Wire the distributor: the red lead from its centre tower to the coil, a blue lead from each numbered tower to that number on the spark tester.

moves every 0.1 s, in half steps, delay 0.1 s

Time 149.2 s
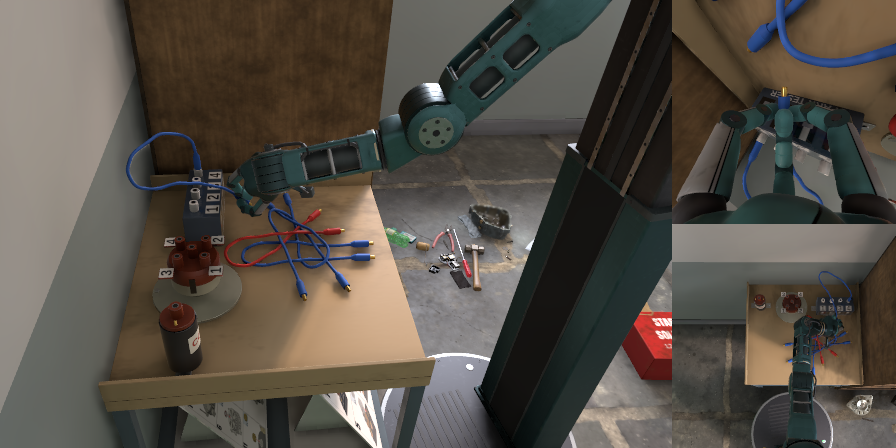C538 R459658476446574541450511414010t500486654i511506648m512493630e542592441

R504432468495496520500
R499426451492496527500
R492426438489494533500
R482434423489494535500
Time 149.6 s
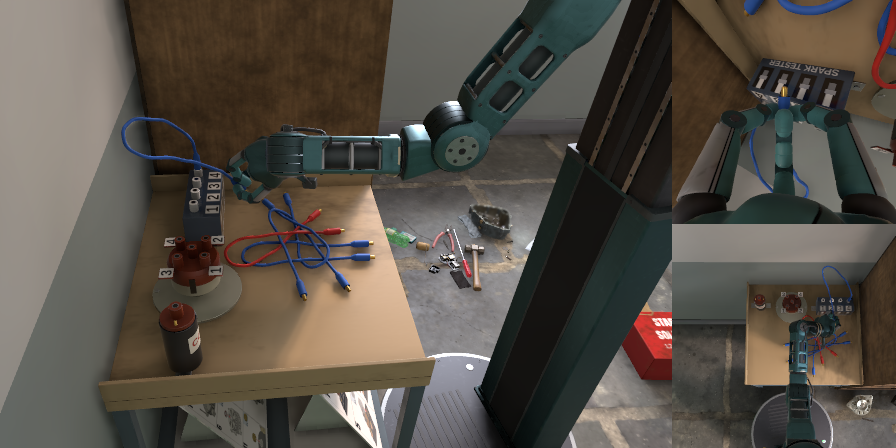C538 R459644469435566537451500413010t500486654i511506648m512493630e552599440

R475448414487494535500
R469462405488494531500
R467474401486492528500
R465484398486494526500
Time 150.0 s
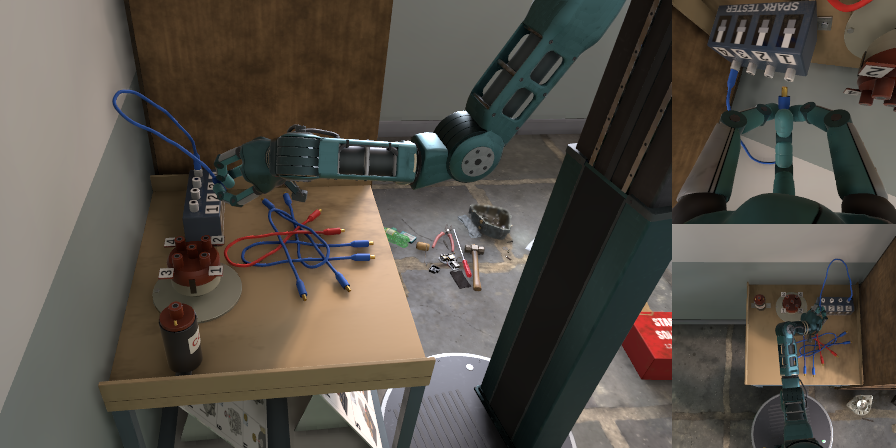C538 R454634450420553528457482412010t500486654i511506648m512493630e557601435

R465492402487494522500
R465502417490496517500
R469508433490496513500
R476514454493498509500
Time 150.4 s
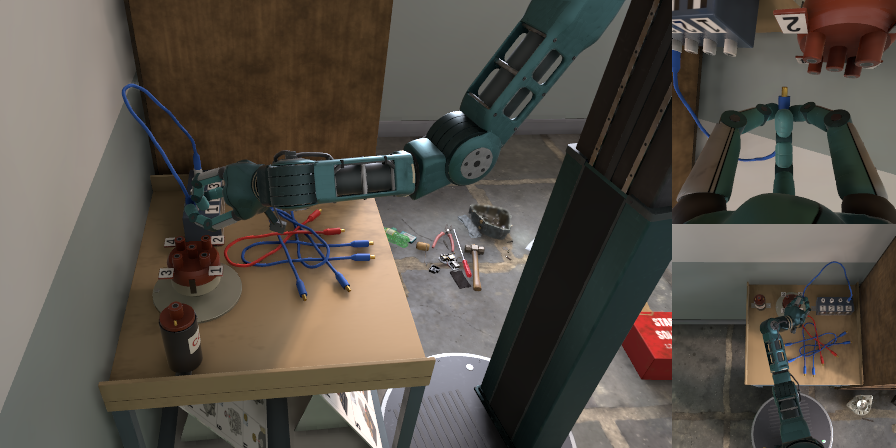C538 R446632432412542522463469412010t500486654i511506648m512493630e553598429

R483514474495498505500
R491512489
R494508497
hold
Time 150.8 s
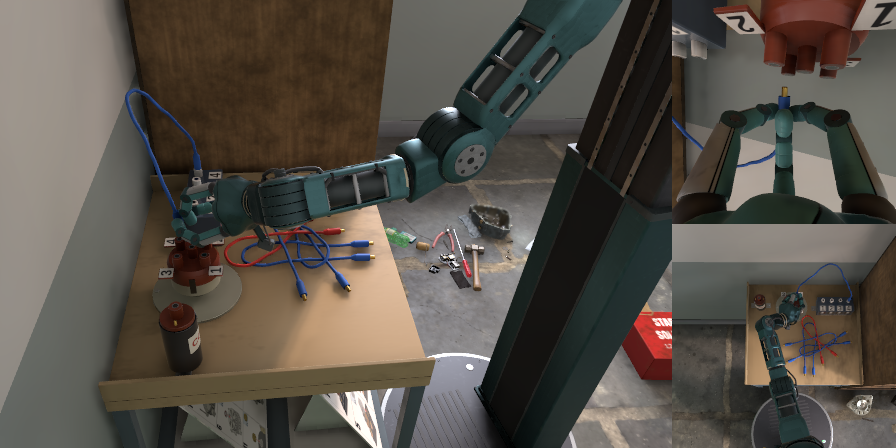C538 R443635427410539520465465413010t500486654i511506648m512493630e549595425

hold
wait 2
R500502502500500502500
R500506502497502506500
R500510502493502507500
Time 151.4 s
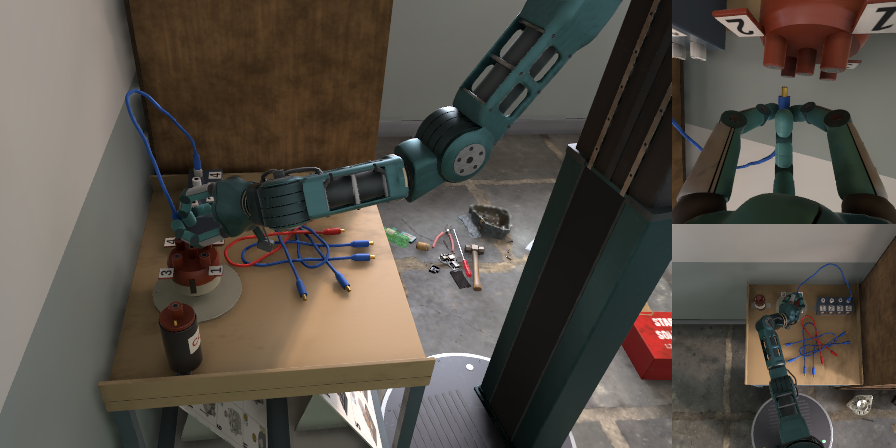C538 R443635427410539520466465413010t500486654i511506648m512493630e548594425

R498514500491504509500
R500520502493504509500
R498518500
R500512500
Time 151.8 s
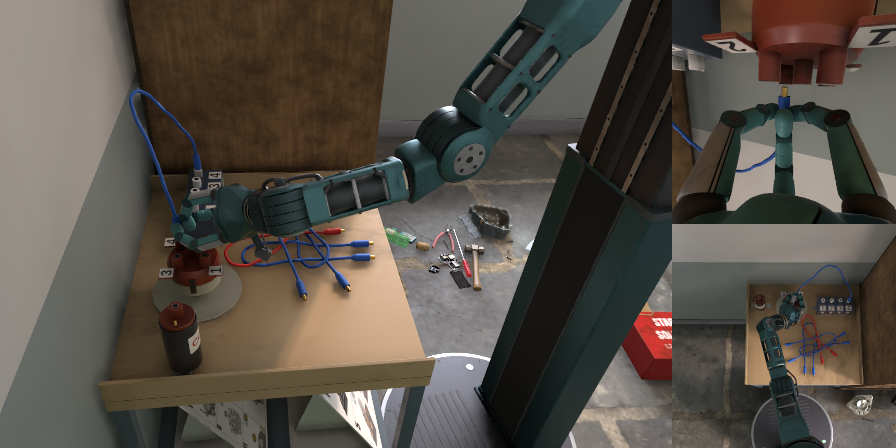C538 R443638427408535520466458416010t500486654i511506648m512493630e548594425

Rt500506496
R502508500t500509492
Rt500511492
Rt500517490
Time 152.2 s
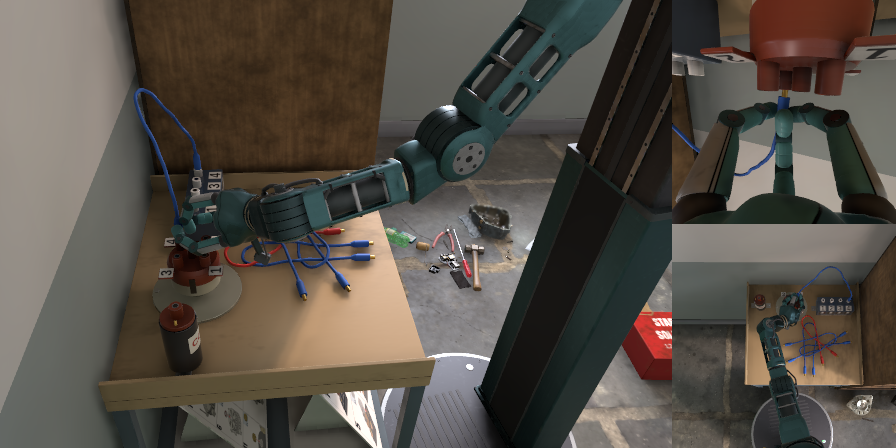C538 R443639427408534520466458416010t500483654i508505647m512493630e548594425

Rt500525486
Rt500531482
hold
Rt500510497
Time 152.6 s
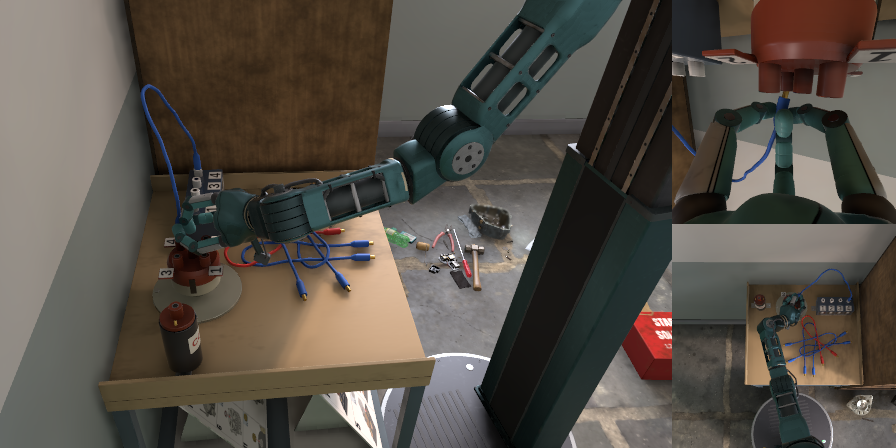C538 R442639427408534520466458416009t500483652i508504647m512493630e548594425

Rt500518490
Rt500522488
Rt500526487
Rt500529485
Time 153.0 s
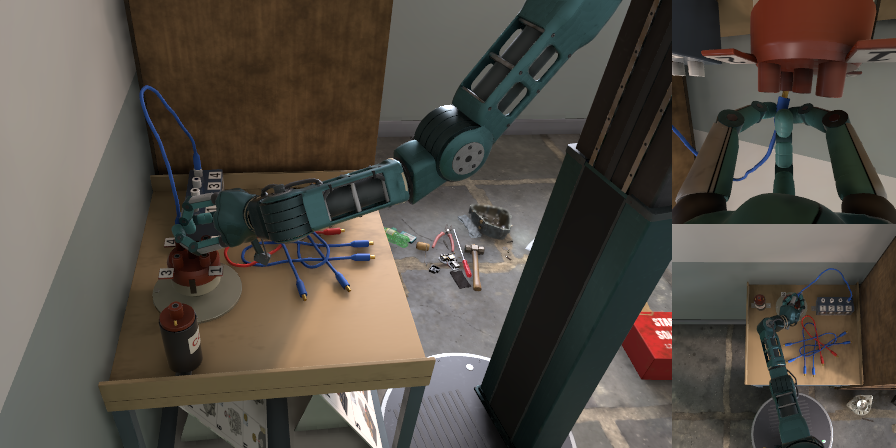C538 R442639427408534520466458416010t500483653i508505647m512493630e548594425

Rt500531483
hold
hold
hold
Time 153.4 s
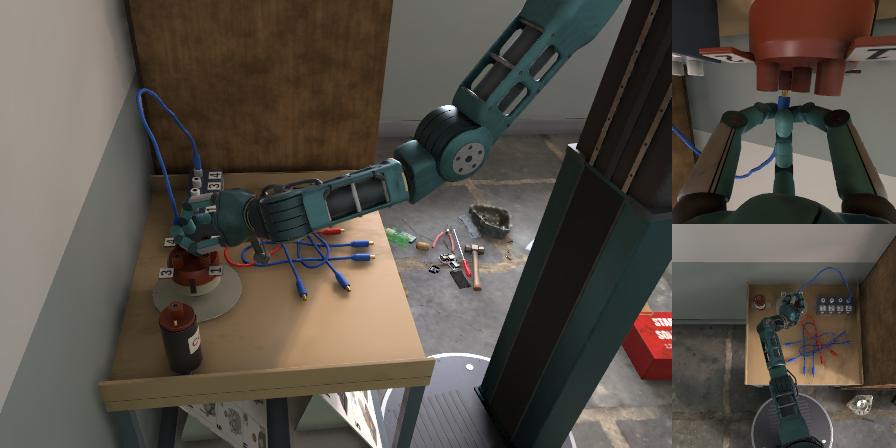C538 R442639427408534520466457416009t500486654i510506647m512493630e548594425

hold
hold
R502506498
R501508496
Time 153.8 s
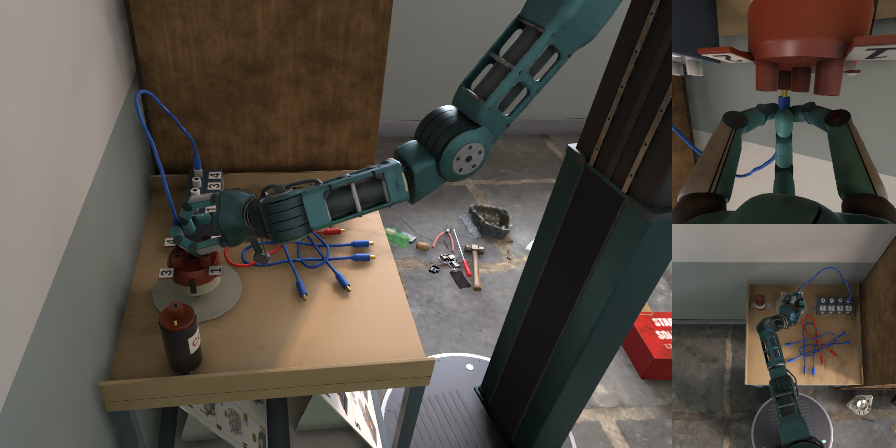C538 R442639427408534520466457416009t500487654i511506648m512493630e548594425

R501510494
R501512494
hold
hold
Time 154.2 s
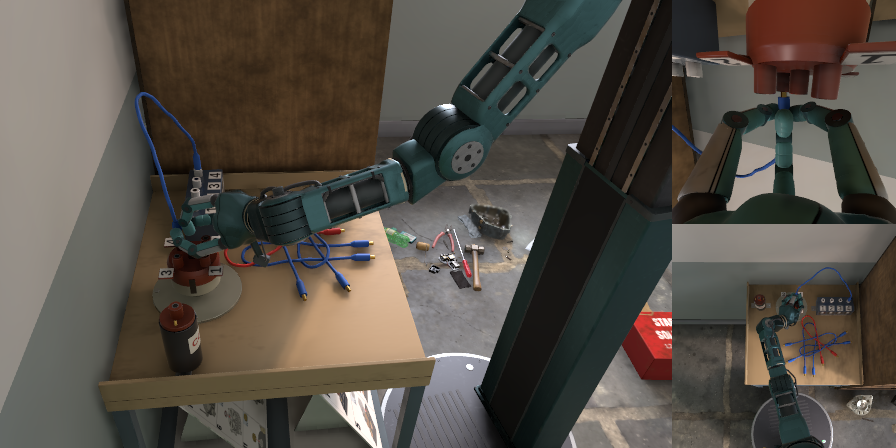C538 R442640427408533520466458416009t500487654i511506648m512493630e547593424

R501514494
R501520494
R501526494
R501530492
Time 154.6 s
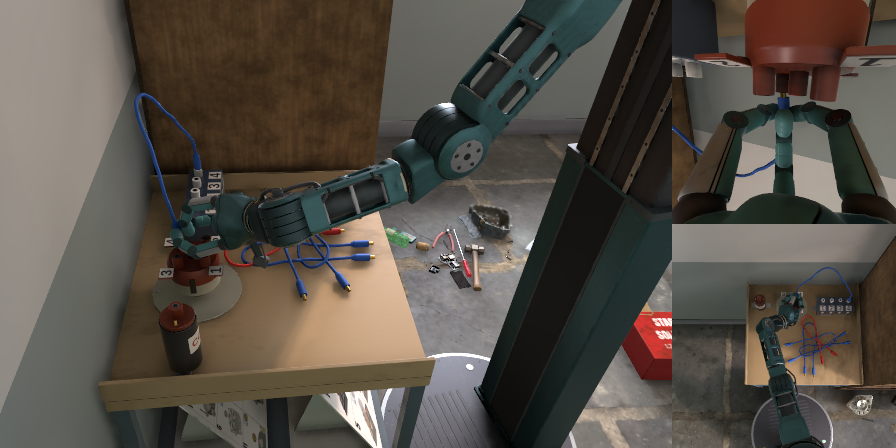C538 R442640426408533521466457416009t500487654i511506648m512493630e546592424

R501534492t500502497
R501536492t500503495
R501536492t500503495
Rt500512493
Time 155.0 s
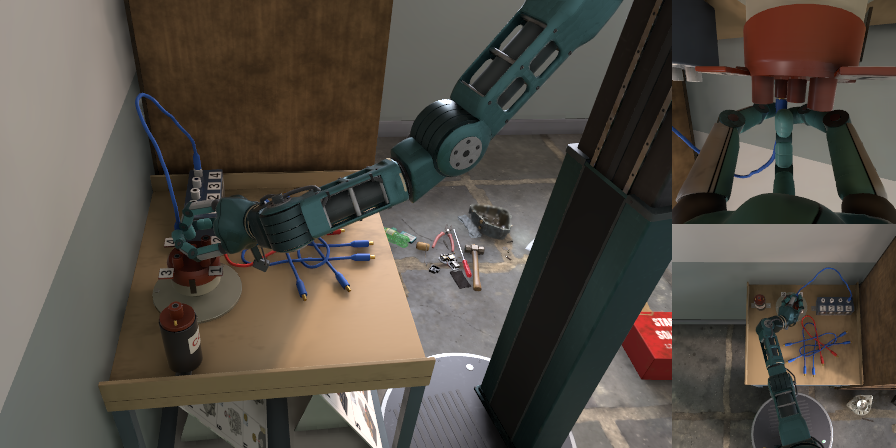C538 R442642426408532520467457416010t500481655i506503645m512493630e545591423

Rt500522489
R508518499t500532485
hold
hold
